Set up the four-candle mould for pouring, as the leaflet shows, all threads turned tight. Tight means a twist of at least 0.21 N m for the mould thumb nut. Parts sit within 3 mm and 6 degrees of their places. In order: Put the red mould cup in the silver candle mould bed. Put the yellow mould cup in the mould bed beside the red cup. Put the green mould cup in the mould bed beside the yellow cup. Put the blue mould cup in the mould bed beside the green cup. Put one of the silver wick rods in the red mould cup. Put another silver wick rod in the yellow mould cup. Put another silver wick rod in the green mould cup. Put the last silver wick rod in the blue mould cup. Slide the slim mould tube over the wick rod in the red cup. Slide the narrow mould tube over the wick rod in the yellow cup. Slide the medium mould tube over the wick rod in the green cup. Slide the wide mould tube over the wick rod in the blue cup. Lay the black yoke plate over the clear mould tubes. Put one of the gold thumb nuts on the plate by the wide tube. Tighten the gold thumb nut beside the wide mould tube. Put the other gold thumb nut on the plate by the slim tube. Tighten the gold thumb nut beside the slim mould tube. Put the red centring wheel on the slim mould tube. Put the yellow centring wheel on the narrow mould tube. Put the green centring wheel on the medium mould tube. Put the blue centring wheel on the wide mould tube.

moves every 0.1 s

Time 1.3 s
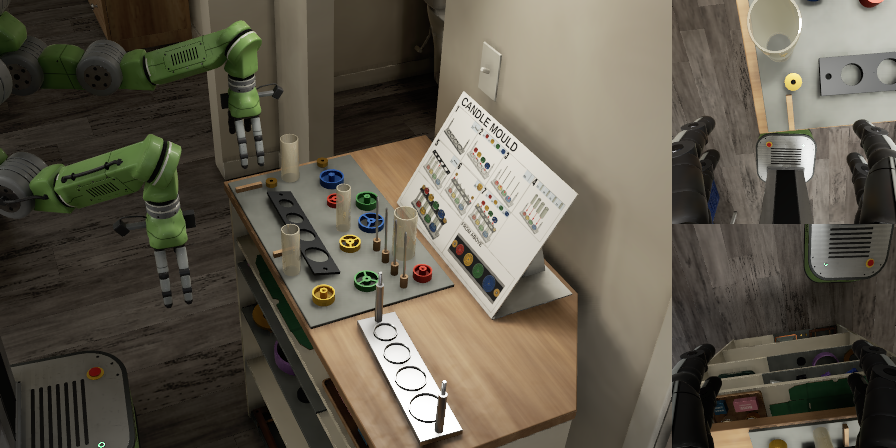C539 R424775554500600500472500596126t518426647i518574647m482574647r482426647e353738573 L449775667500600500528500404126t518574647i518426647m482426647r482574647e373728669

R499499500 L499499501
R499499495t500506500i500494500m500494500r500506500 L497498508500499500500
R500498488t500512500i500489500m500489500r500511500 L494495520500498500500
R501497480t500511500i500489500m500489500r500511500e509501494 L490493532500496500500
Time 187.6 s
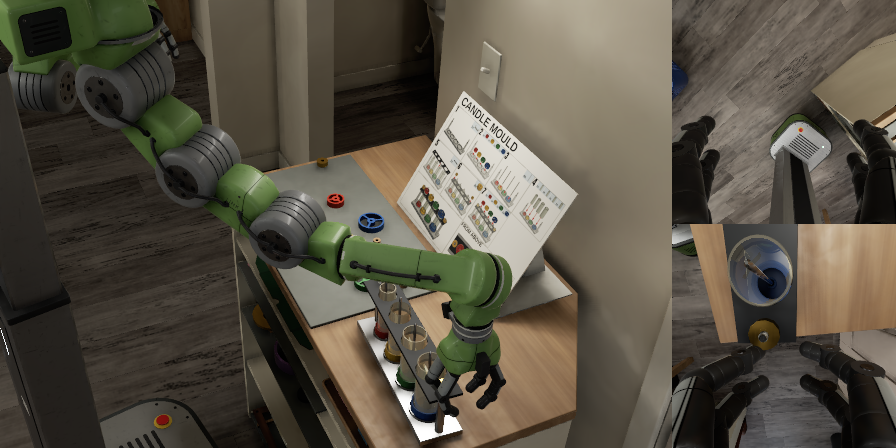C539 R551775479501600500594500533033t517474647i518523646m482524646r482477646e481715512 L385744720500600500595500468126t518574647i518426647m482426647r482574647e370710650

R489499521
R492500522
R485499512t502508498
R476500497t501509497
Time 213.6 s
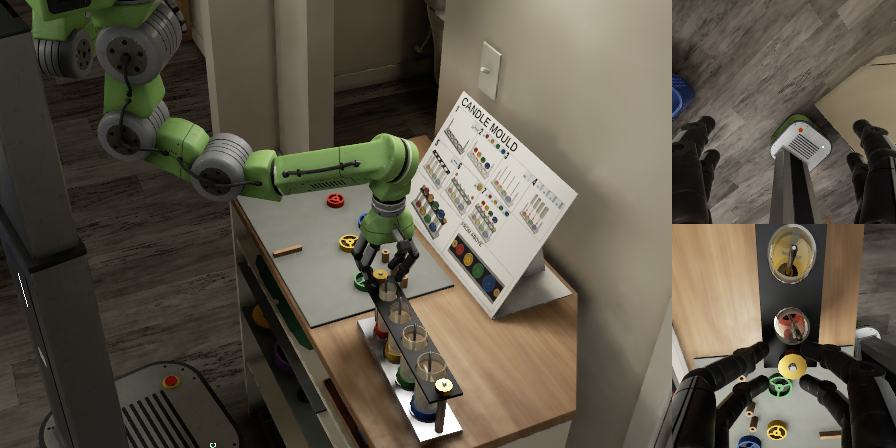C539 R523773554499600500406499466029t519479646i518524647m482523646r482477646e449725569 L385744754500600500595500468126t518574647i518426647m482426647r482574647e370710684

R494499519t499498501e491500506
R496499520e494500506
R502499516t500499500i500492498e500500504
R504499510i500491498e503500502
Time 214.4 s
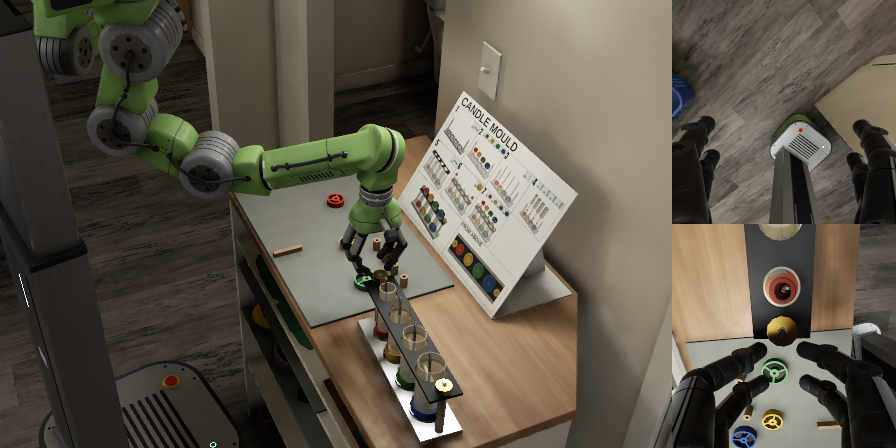C539 R516773560500600500406500466027t518477647i518520646m482523646r482477646e441726571 L385744755500600500595500468126t518574647i518426647m482426647r482574647e370709684

R486499493i500504501
R502500496
R512500492
R513500485
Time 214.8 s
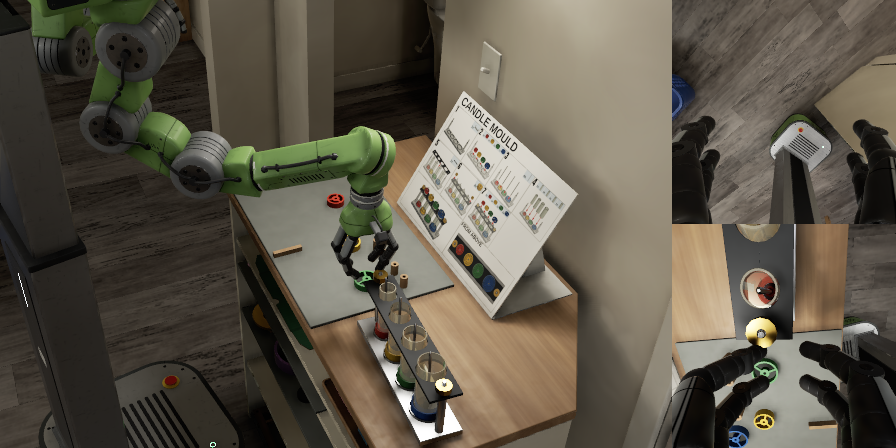C539 R514773559499600500406499466031t517476647i518523647m482523646r482477646e441726571 L384745755500600499595500468126t518574647i518426647m482426647r482574647e370710685

R509500479t501501500
R506500478t502505499
R514500488t502508498
R522500502t501509498
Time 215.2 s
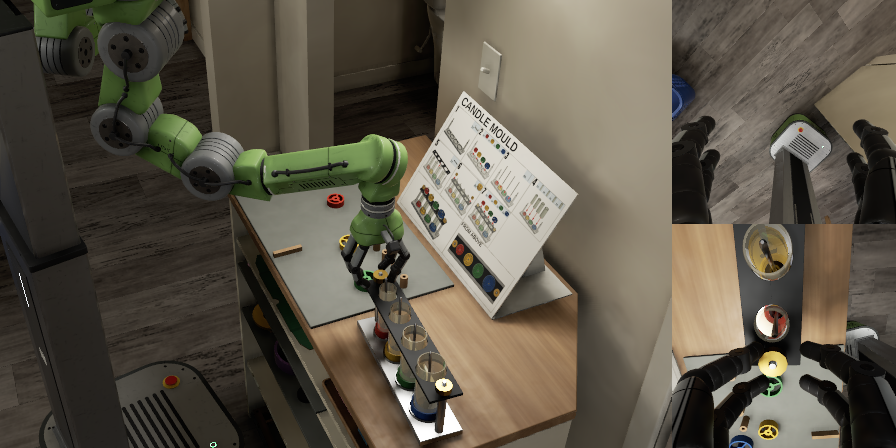C539 R519774552499600500406499466032t519476647i518523647m482523646r482477646e446725569 L385745755500600500595500468126t518574647i518426647m482426647r482574647e370710684

R514499512t500503499
R500499517t499499500
R494499519
R496499520i500496499
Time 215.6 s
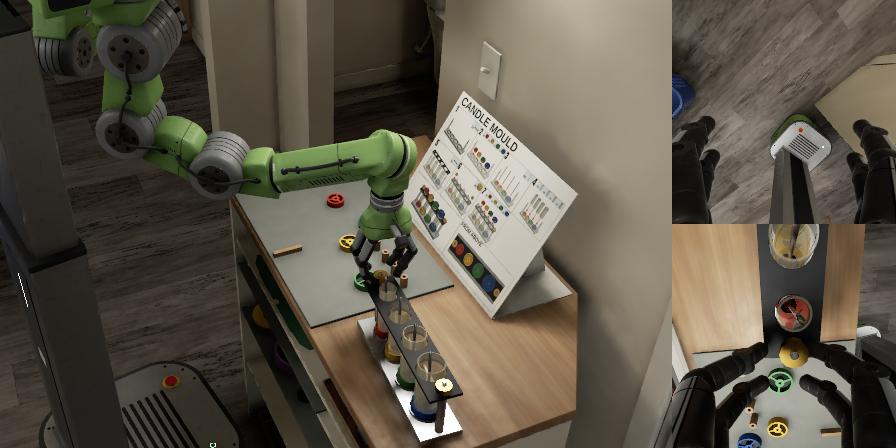C539 R522774558499600499406499466036t518478646i518530648m482523646r482477646e448725570 L385744754500600500595500468126t518574647i518426647m482426647r482574647e370710684

R502499516i500492498
R505499510i500491498
R494500500i500492498
R482500493i500493499
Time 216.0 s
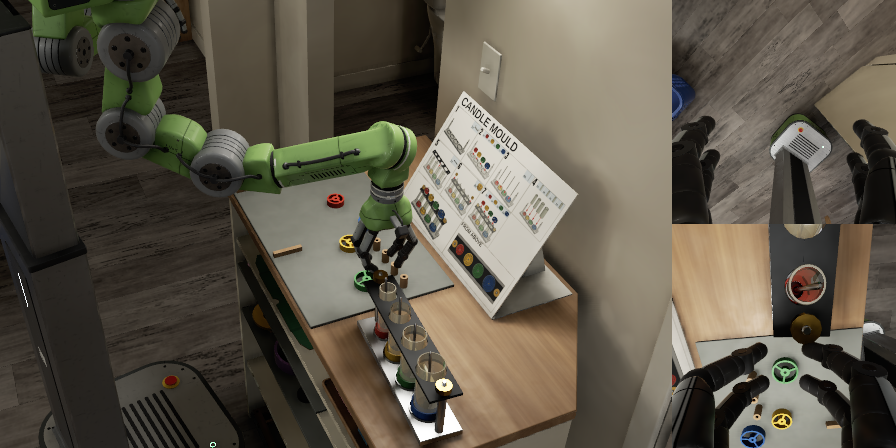C539 R522773563499600499406499466030t518477646i518523646m482523646r482477646e447725571 L385745755500600500595500468126t518574647i518426647m482426647r482574647e370710685

R483500493
Ri500501500
R497499499i500503501
hold
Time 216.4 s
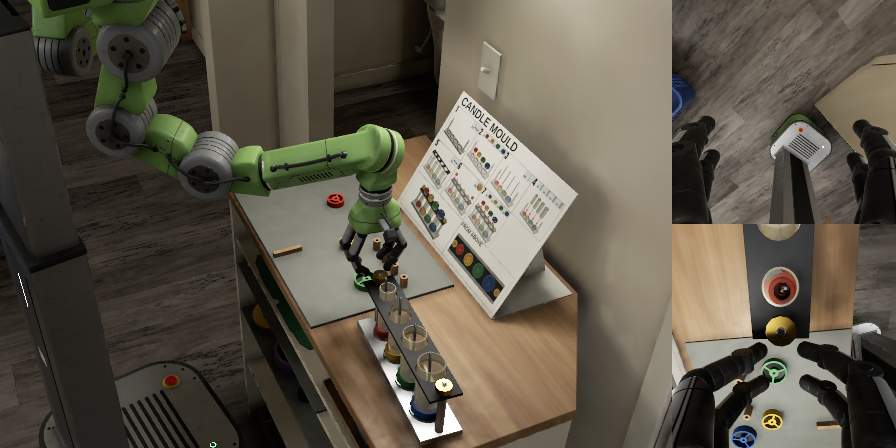C539 R517773561500600500406500466028t518477646i518521646m482523646r482477646e443726571 L384744754500600500595500468126t518574647i518426647m482426647r482574647e370710684

R498500499
R489501496i500501500
R480500492i500501500
R488500493
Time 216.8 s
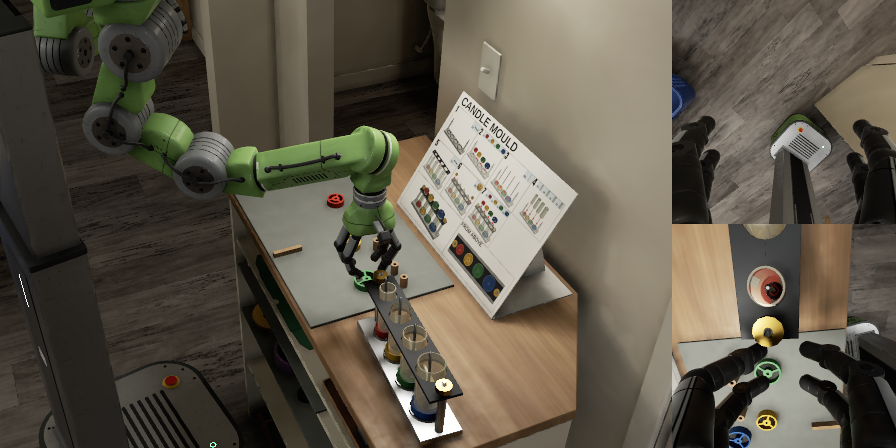C539 R514774560499600500406499466030t518477646i518523647m482523646r482477646e439726571 L385745755500600500595500468126t518574647i518426647m482426647r482574647e370710685

R501499495
R510500492
R512500486t501501500
R510500479
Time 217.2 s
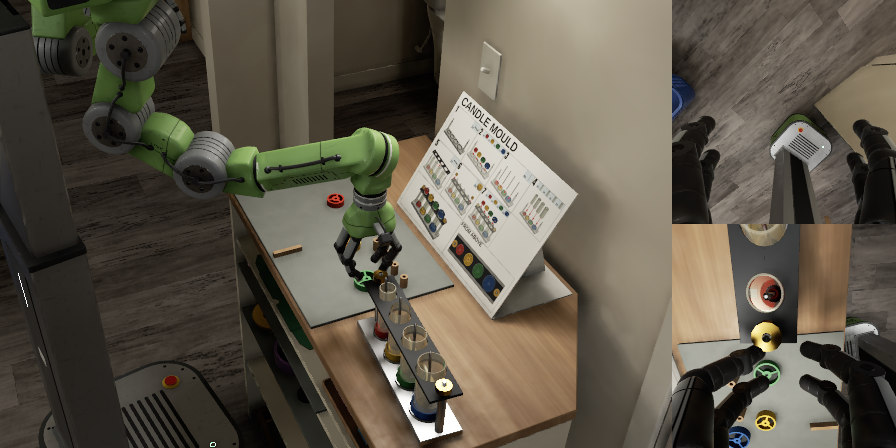C539 R516773558499600500406499465034t517473647i518523647m482523646r482477646e442726571 L384745755500600499595500468126t518574647i518426647m482426647r482574647e370710685

R507501477
R514501488t502508499
R522500502t501508499
R514498512t500502500
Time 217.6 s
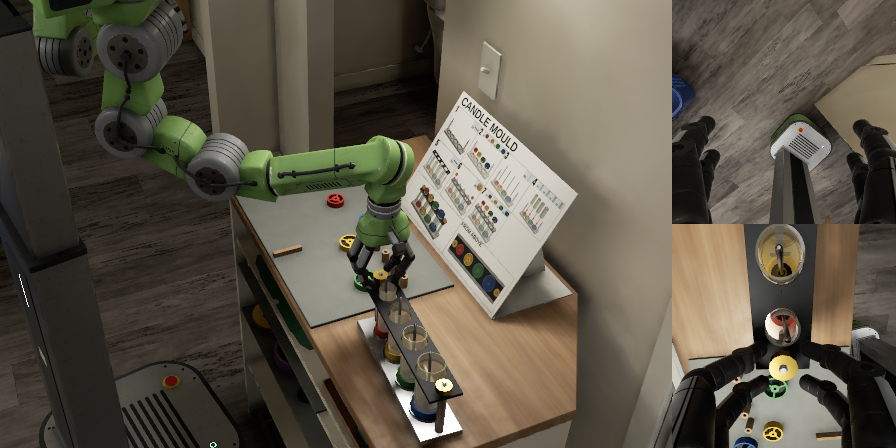C539 R522774553499600500406499466029t519478647i518523647m482523646r482477646e448725568 L385744754500600500595500468126t518574647i518426647m482426647r482574647e370710684

R500499517t499499500
R494500519
R496499521i500495499
R502499517i500491499
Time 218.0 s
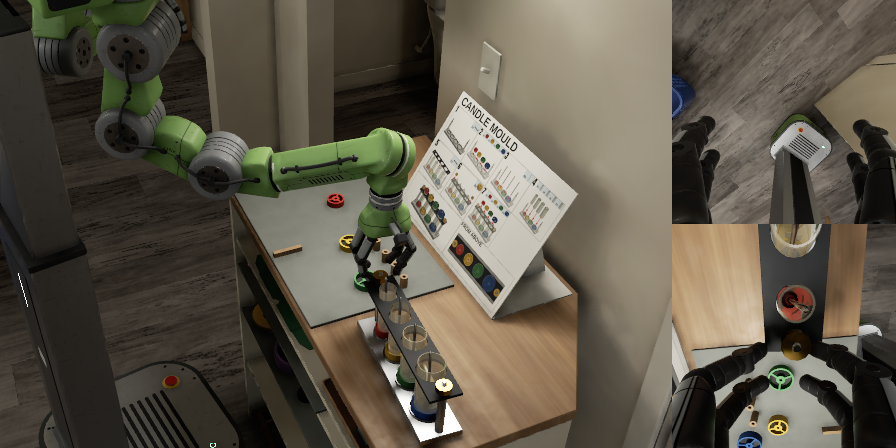C539 R522774560499600499406499466038t518477647i518531648m482523646r482477646e447725571 L385745754500600500595500468126t518574647i518426647m482426647r482574647e370710685

R505499510i500490498
R494499500i500491498
R480500492i500493498
R471500488
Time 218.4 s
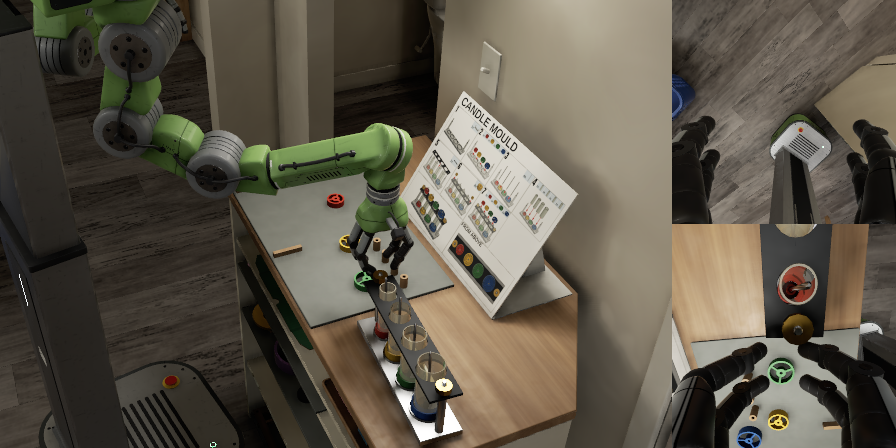C539 R520774562499600499406499466028t518477647i518520646m482523646r482477646e444726571 L385745755500600500595500468126t518574647i518426647m482426647r482574647e370710685

R472499489i500502501
R486499493i500504501
R502500496
R511501492
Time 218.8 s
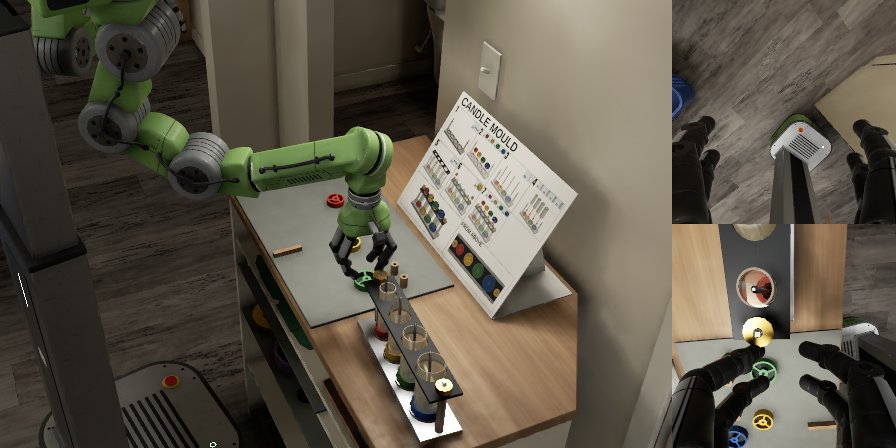C539 R513774559500600500406500466031t518475647i518523646m482523646r482477646e439726571 L384745755500600500595500468126t518574647i518426647m482426647r482574647e370710685

R513500486
R509500479
R506500478t502504499
R514500488t502507498
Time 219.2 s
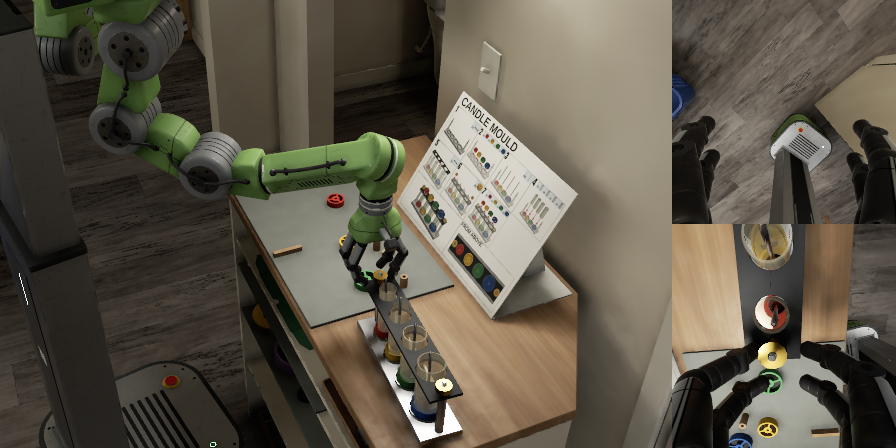C539 R518774554499600500406499465036t518471648i518523646m482523646r482477646e444725569 L385745755500600499595500468126t518574647i518426647m482426647r482574647e370710684

R522500502t501508498
R514499512t500502499
R500499517t500499500
R494500519
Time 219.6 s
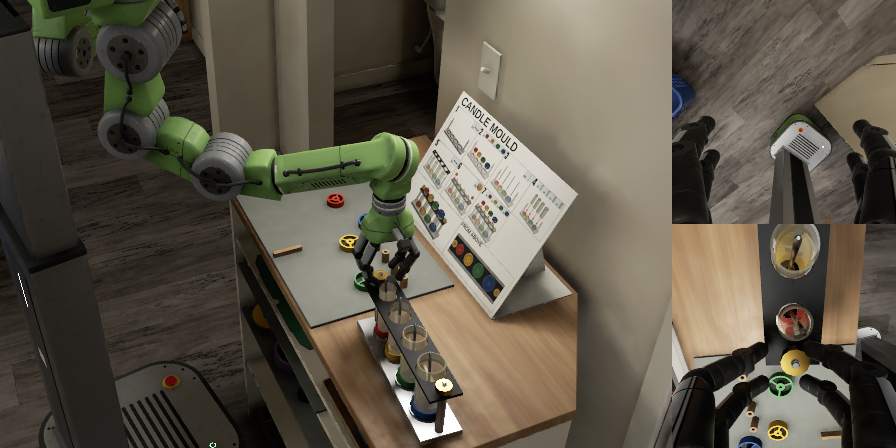C539 R523774556499600499406499466034t519478646i518528647m482523646r482477646e448725569 L385744754500600500595500468126t518574647i518426647m482426647r482574647e370710684

R496499521
R502499517i500492499
R505499510i500490498
R494500500i500491498
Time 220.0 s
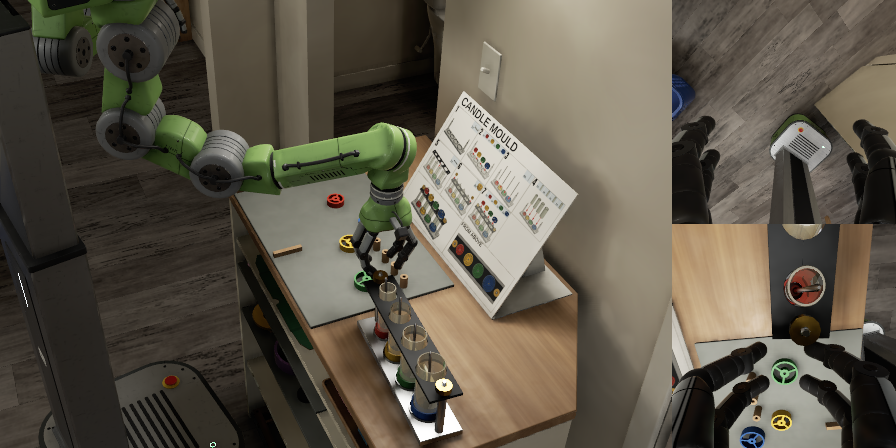C539 R523774563499600499406499466033t519477646i518526647m482523646r482477646e448725571 L384745755500600500595500468126t518574647i518426647m482426647r482574647e370710685

R480500492
R471500488i500496499
R472499489i500502500
R486499493t499500501i500503501
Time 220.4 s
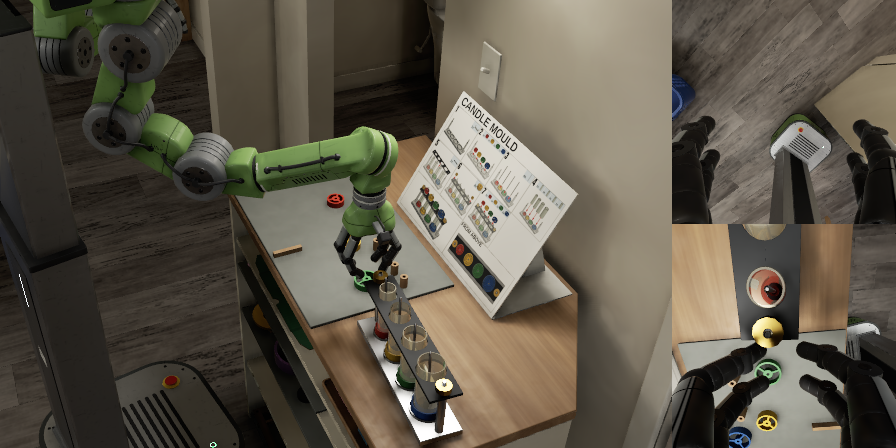C539 R514774559500600500406500466029t519475646i518520646m482523646r482477646e439727571 L385744754500600500595500468126t518574647i518426647m482426647r482574647e370710684

R502499496i500503501
R511501492i500502501
R513501486t501502499
R509500479
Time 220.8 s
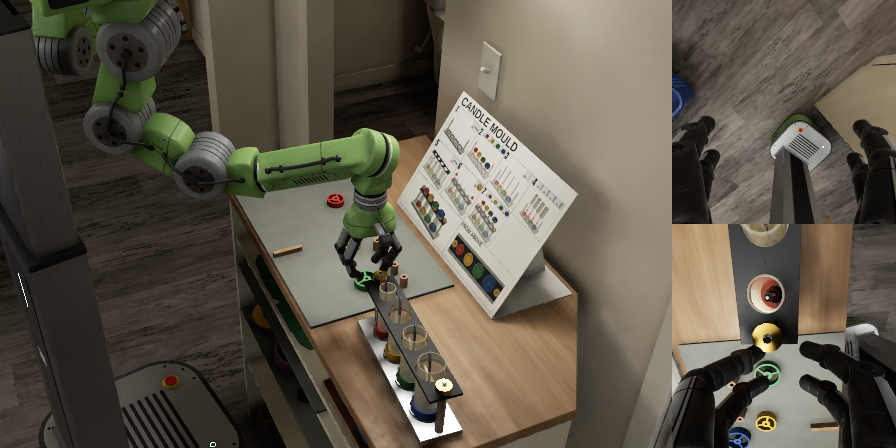C539 R516774558499600500406499465034t517473647i518523647m482523646r482477646e442726570 L385745755500600499595500468126t518574647i518426647m482426647r482574647e370710685

R506501478t502505499
R514501488
R522500502t501508498
R514498512t500502499
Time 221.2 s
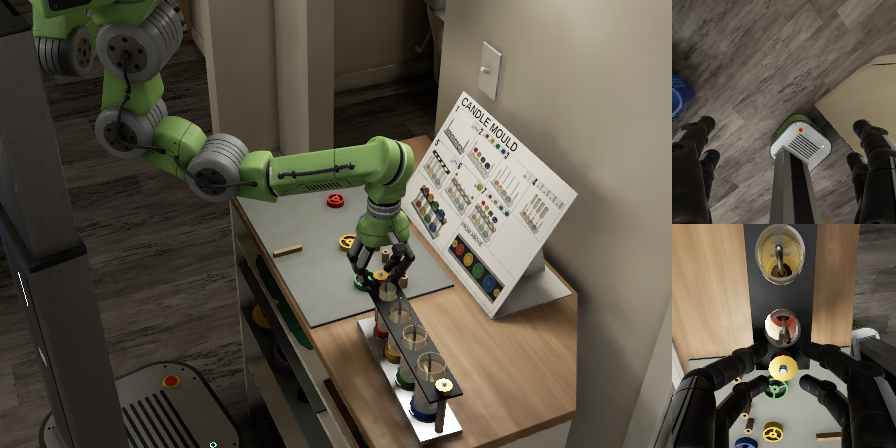C539 R522774553499600500406499466029t519478646i518523647m482523646r482477646e448725568 L385744754500600500595500468126t518574647i518426647m482426647r482574647e370710684

R500499516t500499500
R494500512
hold
Ri500493498
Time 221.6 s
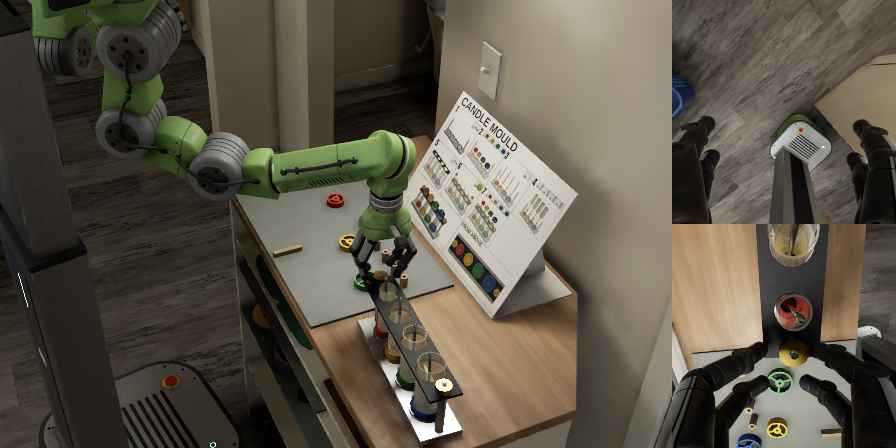C539 R522774557499600499406499466036t519477646i518529648m482523646r482477646e448725570 L385745755500600500595500468126t518574647i518426647m482426647r482574647e370710685

Ri500492498
Ri500491497
R500499501i500490497
R500499508i500489497
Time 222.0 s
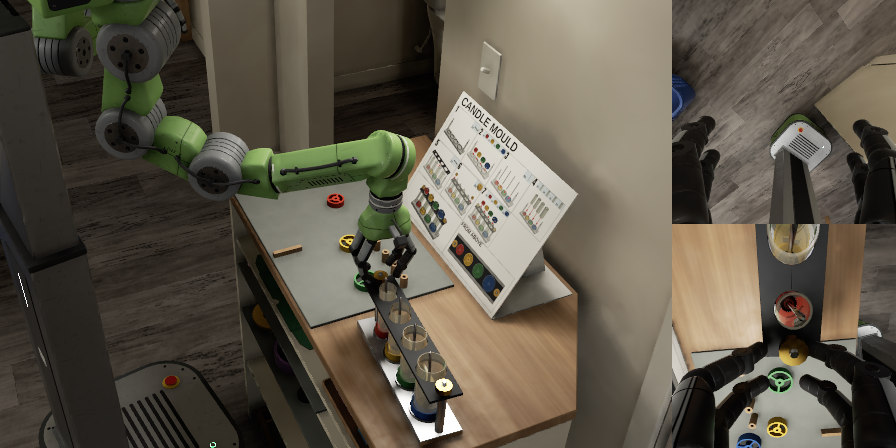C539 R522774557499600499406499466035t519477646i518529647m482523646r482477646e448725570 L385744754500600500595500468126t518574647i518426647m482426647r482574647e370710685

R501499515i500488497
R504498516i500486497
R506498511i500485497
R495499501
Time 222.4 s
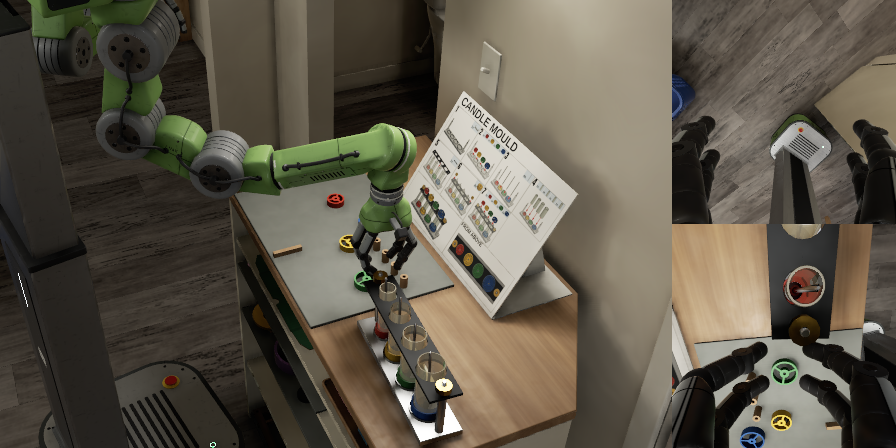C539 R523774563499600499406499466030t519477646i518524646m482523646r482477646e448725571 L384745755500600500595500468126t518574647i518426647m482426647r482574647e370710685

R481500492i500490497
R471500488i500496499
R472499488i500503501
R486499493i500508502
